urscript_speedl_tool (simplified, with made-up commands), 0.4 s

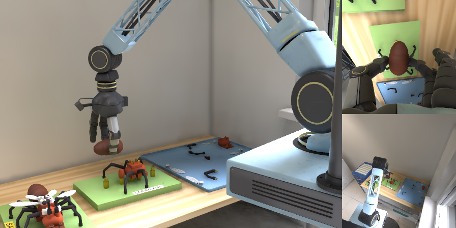R -205 414 1345, -1 100 3, -40 -3 91, 48, tips 0 -37 175, 30 94 176, 0 34 177, -30 103 173. Camera 1361, 0 23 97, 100 2 0

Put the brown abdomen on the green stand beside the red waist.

speedl(in_tool([0.043, -0.012, 0.120, -0.01, -0.01, -0.26]), a=5)
rq_move(199)
set_thumb([0.000, 0.000, 0.000])
set_index([0.000, 0.000, 0.000])
set_middle([0.000, 0.000, 0.000])
set_ring([0.000, 0.000, 0.000])
